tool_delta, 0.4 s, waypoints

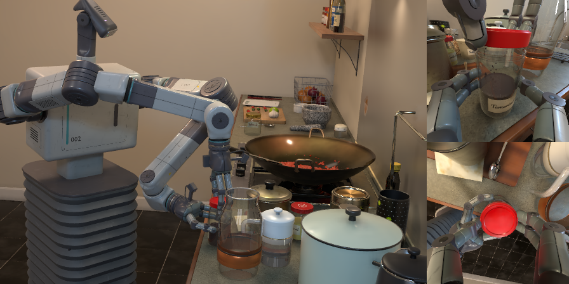R 41 574 1509, 6 100 -1, 28 -2 -96, 55, tips 0 -35 145, 12 38 146, -12 36 146. L 43 650 1508, 80 14 -58, -59 0 -81, 58, tips 0 38 145, 12 -36 146, -12 -37 146. Camera 701, 1 26 97, 100 -4 0

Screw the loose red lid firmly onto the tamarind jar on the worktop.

R502499502496498575485t500523494i500478496m500481496 L500500501500500500485t500475494i500519496m500521496
